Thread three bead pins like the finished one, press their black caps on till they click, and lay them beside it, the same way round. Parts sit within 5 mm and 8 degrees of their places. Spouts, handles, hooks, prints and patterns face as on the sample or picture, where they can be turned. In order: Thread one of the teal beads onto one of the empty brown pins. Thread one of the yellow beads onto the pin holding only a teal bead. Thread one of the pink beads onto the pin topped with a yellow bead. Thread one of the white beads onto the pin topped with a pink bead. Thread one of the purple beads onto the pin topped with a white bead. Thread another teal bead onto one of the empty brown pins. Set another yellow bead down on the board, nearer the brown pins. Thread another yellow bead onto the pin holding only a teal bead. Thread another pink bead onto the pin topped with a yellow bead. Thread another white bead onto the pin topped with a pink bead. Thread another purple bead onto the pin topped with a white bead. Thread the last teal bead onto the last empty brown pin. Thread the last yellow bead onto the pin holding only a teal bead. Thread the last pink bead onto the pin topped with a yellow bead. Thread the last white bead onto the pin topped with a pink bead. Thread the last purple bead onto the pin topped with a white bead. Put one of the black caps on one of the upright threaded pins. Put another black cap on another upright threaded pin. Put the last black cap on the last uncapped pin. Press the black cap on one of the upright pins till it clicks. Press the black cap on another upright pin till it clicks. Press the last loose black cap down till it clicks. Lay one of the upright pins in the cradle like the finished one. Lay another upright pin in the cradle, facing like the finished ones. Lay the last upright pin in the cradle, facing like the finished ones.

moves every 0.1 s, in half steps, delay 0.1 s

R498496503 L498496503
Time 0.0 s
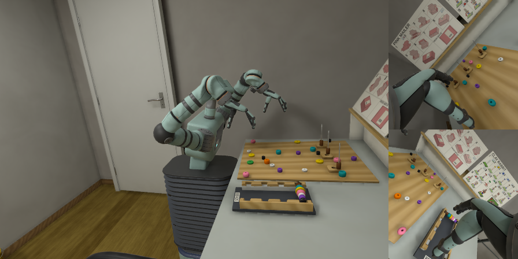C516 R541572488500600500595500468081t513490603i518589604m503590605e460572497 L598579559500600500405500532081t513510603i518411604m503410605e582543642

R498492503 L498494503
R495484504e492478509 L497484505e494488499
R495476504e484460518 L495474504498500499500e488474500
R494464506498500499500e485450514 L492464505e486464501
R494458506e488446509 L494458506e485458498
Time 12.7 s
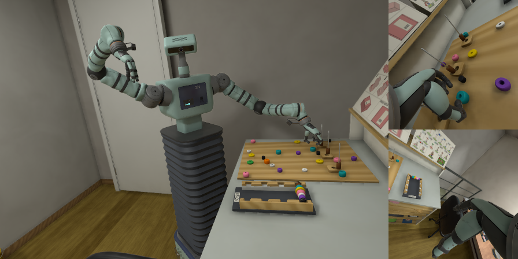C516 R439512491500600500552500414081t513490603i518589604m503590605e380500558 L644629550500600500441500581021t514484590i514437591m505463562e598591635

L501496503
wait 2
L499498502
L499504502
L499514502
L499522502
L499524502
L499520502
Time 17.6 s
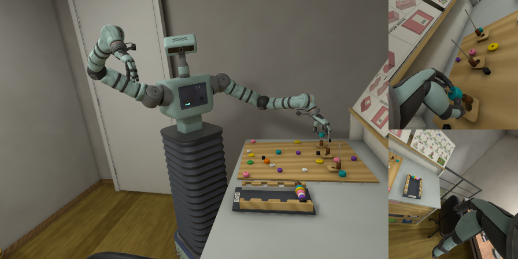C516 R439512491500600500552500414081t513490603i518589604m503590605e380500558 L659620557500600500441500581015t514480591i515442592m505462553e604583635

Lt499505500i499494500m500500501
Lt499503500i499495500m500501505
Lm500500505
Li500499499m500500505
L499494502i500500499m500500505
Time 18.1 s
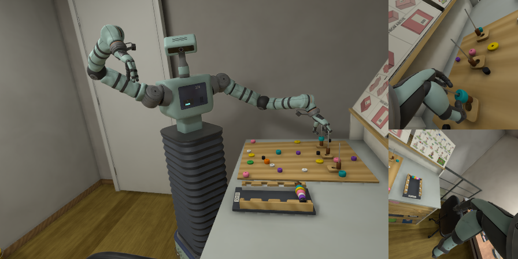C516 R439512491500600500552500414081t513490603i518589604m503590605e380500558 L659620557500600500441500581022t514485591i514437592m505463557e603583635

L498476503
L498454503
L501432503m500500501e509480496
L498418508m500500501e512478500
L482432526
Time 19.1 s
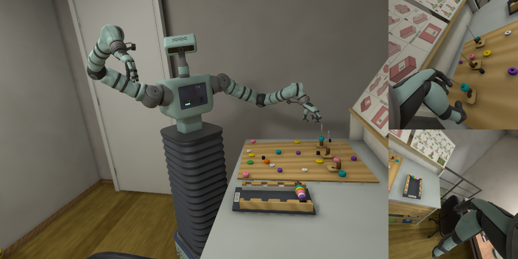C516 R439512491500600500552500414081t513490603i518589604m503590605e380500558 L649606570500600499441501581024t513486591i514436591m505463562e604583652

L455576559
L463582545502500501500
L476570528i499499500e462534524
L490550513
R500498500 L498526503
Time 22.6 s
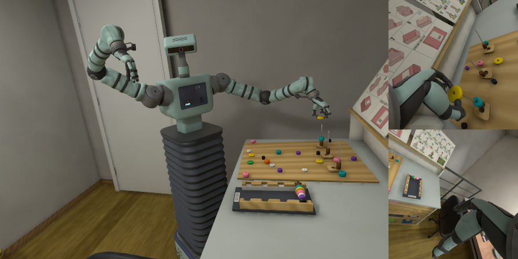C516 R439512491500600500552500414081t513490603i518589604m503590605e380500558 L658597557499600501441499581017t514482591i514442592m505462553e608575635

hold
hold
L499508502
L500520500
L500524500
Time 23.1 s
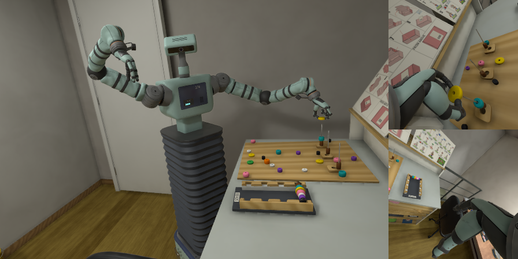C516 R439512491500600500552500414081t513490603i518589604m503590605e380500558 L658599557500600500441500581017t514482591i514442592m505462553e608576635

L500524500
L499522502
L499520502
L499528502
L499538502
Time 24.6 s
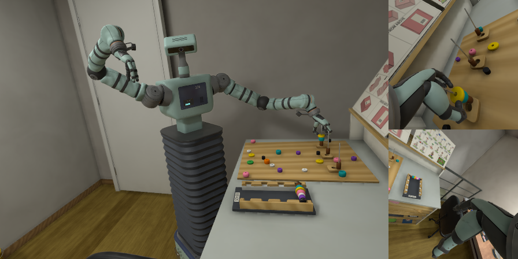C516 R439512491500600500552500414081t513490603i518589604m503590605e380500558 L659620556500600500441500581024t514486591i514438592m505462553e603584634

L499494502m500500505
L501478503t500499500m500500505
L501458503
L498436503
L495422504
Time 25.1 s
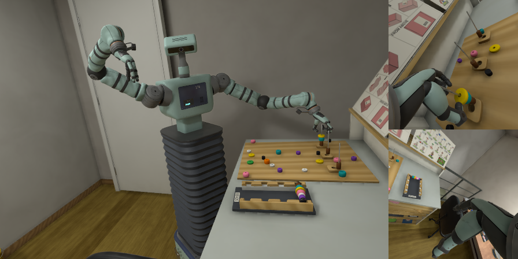C516 R439512491500600500552500414081t513490603i518589604m503590605e380500558 L659616556500600500441500581027t513488590i513434591m505463561e604582635

L483420513499500502500m500500501
L465432523497500505500
L441466539492500509500i500501500
L422498551489500514500
L416516554490502517500e474536578
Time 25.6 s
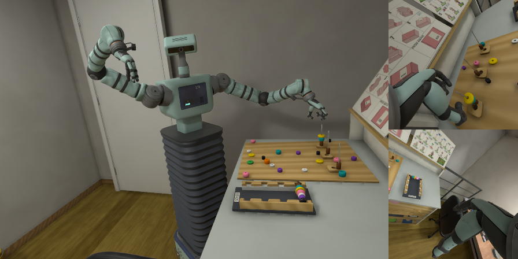C516 R439512491500600500552500414081t513490603i518589604m503590605e380500558 L651599561497600497441501580026t513487591i513434591m505463562e606579643

L414526553491502515500
L415530551491500515500
L415532551490500517500
L415532551491500515500t500499500e451534573
L413530550491500515500e444534569
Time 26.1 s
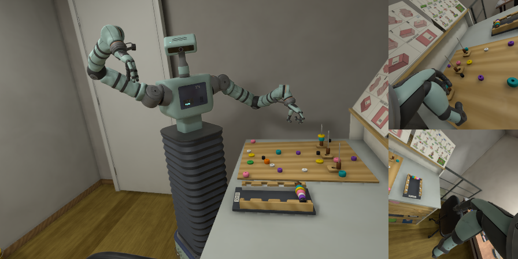C516 R439512491500600500552500414081t513490603i518589604m503590605e380500558 L627606575484598487441501581026t513487591i513434591m505463562e597588665

L414530553491500515500e438530568
L414530553491502515500e430528565
L414530553491502515500t500498500i500503500m500500499e424526564
L415530551491500515500t501500500i500500501m500501500e415522563
L415530551491500515500i500500501e407518561
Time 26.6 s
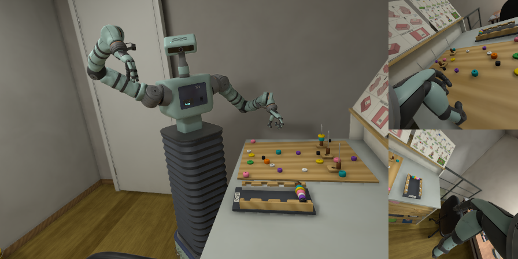C516 R439512491500600500552500414081t513490603i518589604m503590605e380500558 L603615589471593478441501581025t513486590i513435591m505463562e579597683

L415532551491500515500t500501500i500499500
L419536549491500515500t500499500i500500499
L427538543492502514500t500499500m500499500
L449538530495502509500
L474534517497500505500e448504508
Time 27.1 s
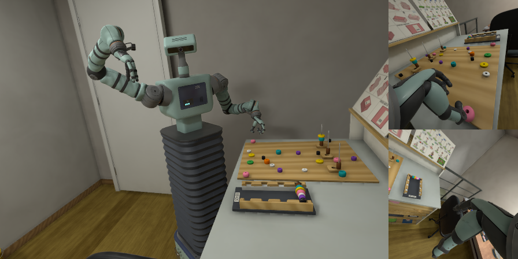C516 R439512492500600500552499414081t513490603i518589604m503590605e380500558 L580624602459586470441500581024t513486590i513435591m505464562e552599698

L491520506
L500506500
hold
hold
hold
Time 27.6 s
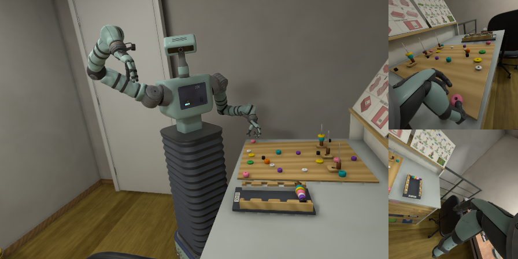C516 R439512491500600500552500414081t513490603i518589604m503590605e381500558 L576629604458585469441500581024t513486590i513435591m505463562e544600699

hold
L501498498
hold
L503500499
hold
hold
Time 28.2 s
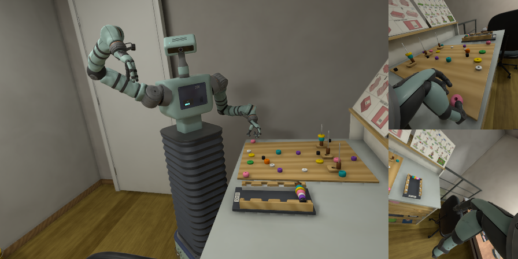C516 R439512491501600500552499414081t513490603i518589604m503590605e381500558 L576629604458585469441500581024t513486590i513435591m505463562e545600699

hold
L501512498
L499526497
L498530499
L500528500t500498500i500502500
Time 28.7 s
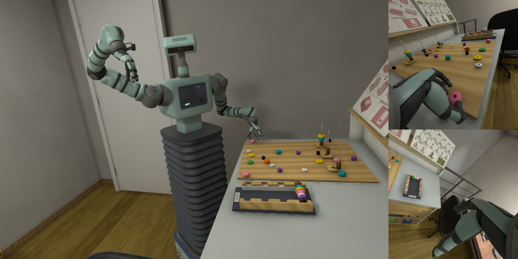C516 R439512492501600500552499414081t513490603i518589604m503590605e381500558 L576633603457585469441500581024t513486590i513435591m505463562e544601698

L502518501t501493500i501508501
L502506501t500494500i500502500
Lt500498499i500502499m500500499
Lt500500499i500503500m500501500
Lt500499500
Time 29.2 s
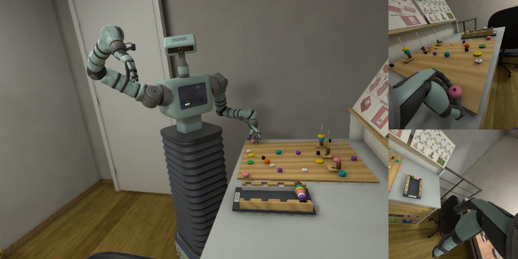C516 R439512491500600500552499414081t513490603i518589604m503590605e381500558 L576637604458585469441500581017t514480590i514439591m505463562e542601698

Lt500498501i500504501
L503496499t500501500i500500499
L504480498t500498499i500502498m500499499
L511460493t501496498i501505497m500500497e522498499
L538450479t501494498e555500486
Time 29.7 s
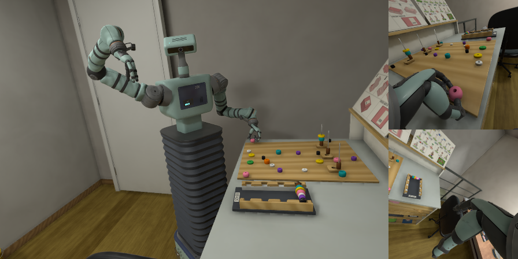C516 R439512491501600500552499414081t513490603i518589604m503590605e381500558 L577634603458585469441500581015t514481590i514442591m505464562e543601698

L565448462t501494499i501506499m500500497e589500472
L580454453m500500497e601500461
L587460450e599498452
L588462448t500493498i501506498m500500497e592492448
L588462448e585486444
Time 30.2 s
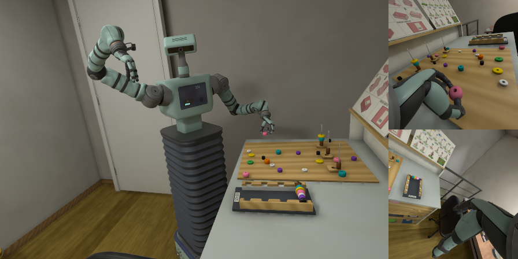C516 R439512491500600500552499415081t513490603i518589604m503590605e380500558 L596622592457585469441500581014t514480591i514443591m505464557e566601689

L587462450e577482442
L584462450m500500498e571480440
L584464450e566478437
L587464450e559476433
L587464450m500499498e555472428
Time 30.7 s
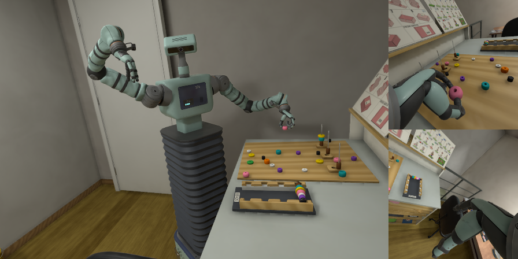C516 R439512491500600500552499414081t513490603i518589604m503590605e380500558 L621612577457585469441500581014t514480591i514443591m505464554e588595673

L584464450e550468425
L584464450e545466422
L584464450
L584466450
L580468453
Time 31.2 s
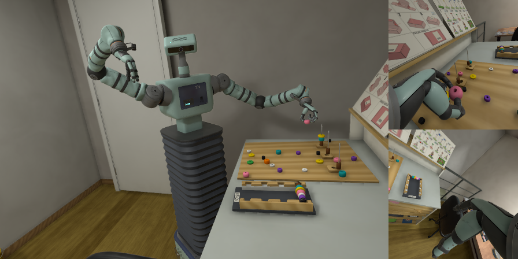C516 R439512491500600500552500414081t513490603i518589604m503590605e380500558 L645602563457585469441500581014t514480591i514443591m505463553e602585651

L562474463
L541482475
L519490488
hold
hold
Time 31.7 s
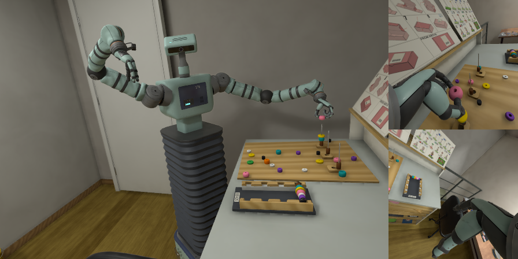C516 R439512491500600500552500414081t513490603i518589604m503590605e380500558 L658597556457585469441500581014t514480591i514443591m505463553e608574634

hold
hold
hold
L497498501
L496498502
hold
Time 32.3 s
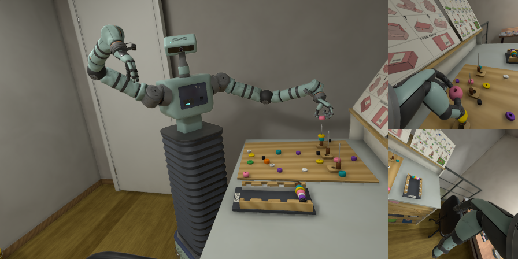C516 R439512491500600500552500414081t513490603i518589604m503590605e380500558 L658597556458585469441500581014t514480591i514443591m505463553e608574634

hold
hold
L499512502
L497526501
L497526501
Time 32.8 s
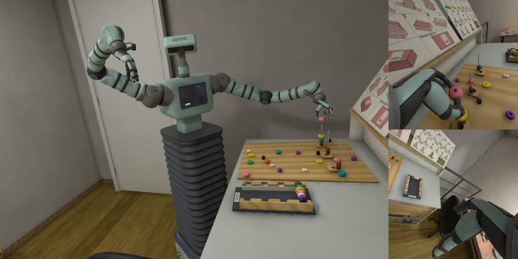C516 R439512491500600500552500414081t513490603i518589604m503590605e380500558 L657599556457585469441500581014t514480591i514443591m505463553e608575634

L499524502
L499526502
L498530503
L499542502
L499550502t500495498i500504499
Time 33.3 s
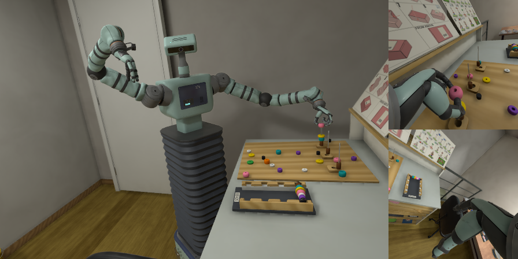C516 R439512491500600500552500414081t513490603i518589604m503590605e380500558 L657608556457585469441500581014t514480591i514443591m505463553e606578633

L499546502t500498500i500502500
L499536502500500500500t500501500i500499500
L499518502t500502500
L498504503t500502500i500498500
Lt500503500i500497500
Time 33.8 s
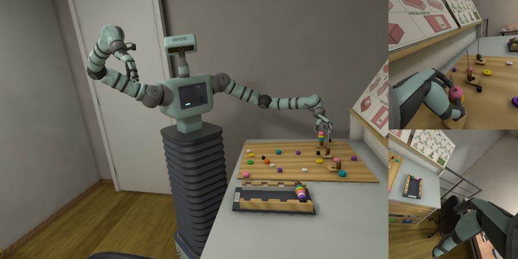C516 R439512491500600500552500414081t513490603i518589604m503590605e380500558 L657618556457585469441500581016t514481591i514441592m505463553e604581631

Lt499506501i499494500m500500502
Lt499505500m500501505
Lt499503500m500500505
Lm500500505
Lm500500505
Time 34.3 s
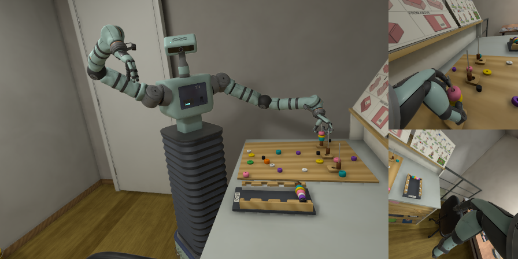C516 R439512491500600500552500414081t513490603i518589604m503590605e380500558 L657619556457585469441500581025t513487591i513435592m505463557e604581631

hold
L499494502m500500503
hold
hold
hold
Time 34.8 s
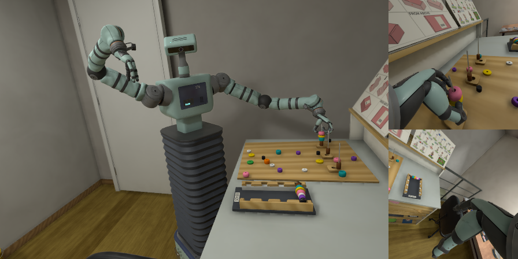C516 R439512491500600500552500414081t513490603i518589604m503590605e380500558 L657618556457585469441500581025t513487591i513435592m505463562e604581631

L498478503
L498454503
L495438504
L487432506500502500500i500501500
L463452508500512493500t500499500
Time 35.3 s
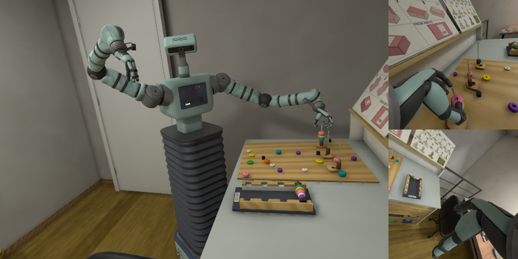C516 R439512491500600500552500414081t513490603i518589604m503590605e380500558 L657608556457585469441500581025t513487591i513435592m505463562e605579633

L438478509501524487500
L417500513501528487500
L406514516501528487500
L405520515499530486500
L405520515499530486500t500499500i500501500e472538535
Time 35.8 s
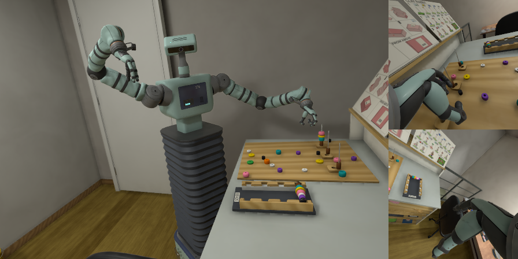C516 R439512491500600500552500414081t513490603i518589604m503590605e380500558 L637606559463591479461505592024t513486591i513436592m505463562e603585645

L403520514502530485500t500498499i500503499
L405522515502530485500i500501500
L405522515502530485500i500502499
L405522515502530485500t501499500i500499500
L405520515502530485500e474524519
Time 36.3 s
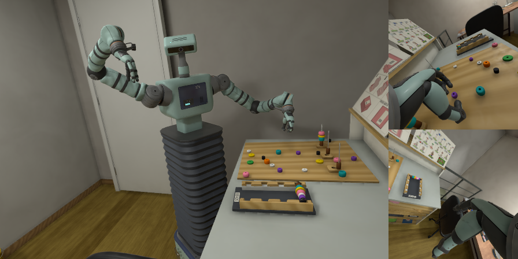C516 R439512491500600500552500414081t513490603i518589604m503590605e380500558 L611613563474596490488508599021t513484590i514438591m505463562e596593655

L406520516502530485500i500500501
L405522515501530487500
L405522515501530487500
L405522515502530485500e475522506
L405524515502528485500i500501499
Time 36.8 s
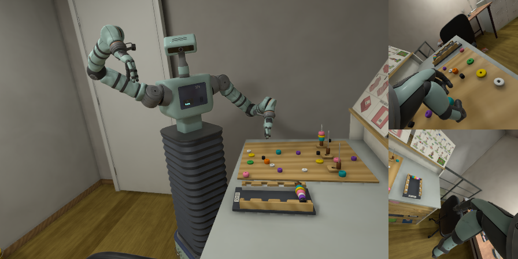C516 R439512491500600500552500414081t513490603i518589604m503590605e380500558 L585620567487599497517505598020t514483590i514438592m505463562e589599660

L407528514501528487500t500499500
L416530515501528487500
L440532510502520489500
L468530506501512494500e474518501
L487518502
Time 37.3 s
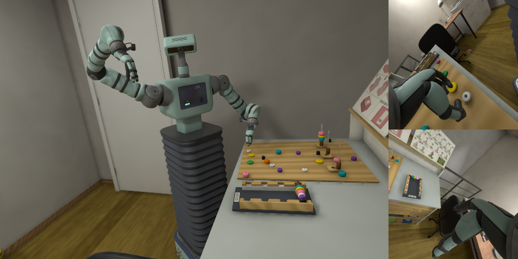C516 R439512491500600500552500414081t513490603i518589604m503590605e380500558 L564628570500600500539500592019t514483590i514439591m505463562e582605660

hold
hold
hold
L501498503
hold
L501506503
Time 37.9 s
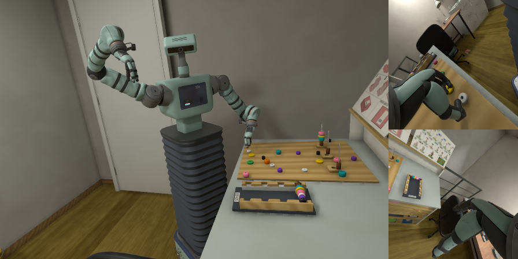C516 R439512491500600500552500414081t513490603i518589604m503590605e380500558 L563630571500600500541500591019t514483590i514439591m505463562e579607660

L503514502
L503520502
L501524503
L501522503
L501516503t500498500i500502500
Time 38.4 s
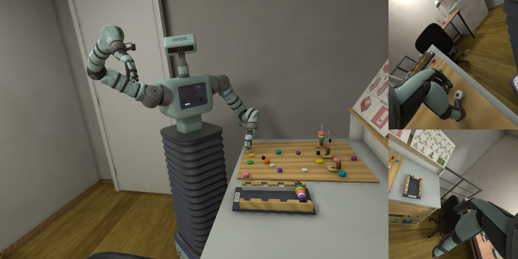C516 R439512491500600500552500414081t513490603i518589604m503590605e380500558 L564635571500600500540500591019t514483590i514439591m505463562e577608662

L500510500t501492500i501508501
L500504500t500496500i500501500
Lt500497499i500502499m500500499
Lt500499500i500504500m500501500
Li500504500
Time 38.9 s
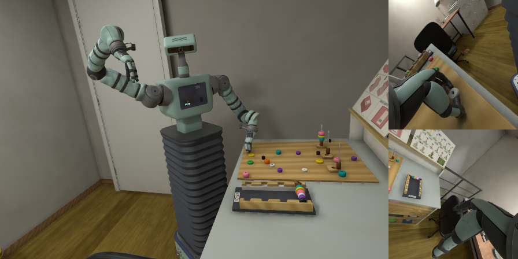C516 R439512491500600500552500414081t513490603i518589604m503590605e380500558 L564638571500600500541500591012t514478590i514442591m505463562e576608662

Lt500498501i500504501m500500501
Lt500500499i500500499
Lt500497498i500502498m500500498
L503500502t500495497i501505497
Li501505498m500500497
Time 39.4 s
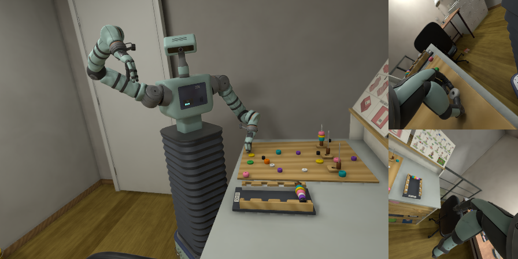C516 R439512491500600500552500414081t513490603i518589604m503590605e380500558 L564638571500600500541500591010t514477590i514445591m505464562e576608662

Lt501494498i501506498m500500497
Lt501495499
Li501505499m500500497
Lt500498499i500503499
L502488501t500498499m500500497
